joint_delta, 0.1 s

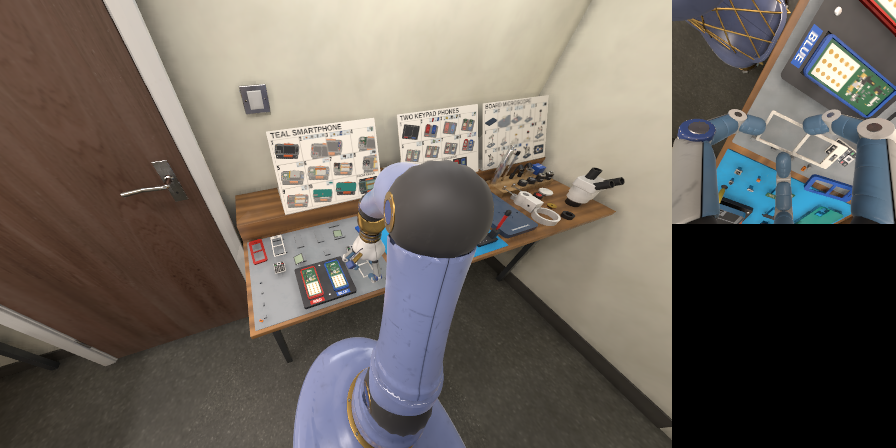R joints 11 9 -6 126 0 47 -20, 379 -100 53, -4 0 -100, 100 6 -4, 46, tips 0 -30 133, 27 15 132, -27 15 132. Torso joints 382. Base. Camera 18 124 648, 69 -23 -69, -32 -95 0

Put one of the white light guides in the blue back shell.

R455502527504507504577485t500502499i495498498m506499498
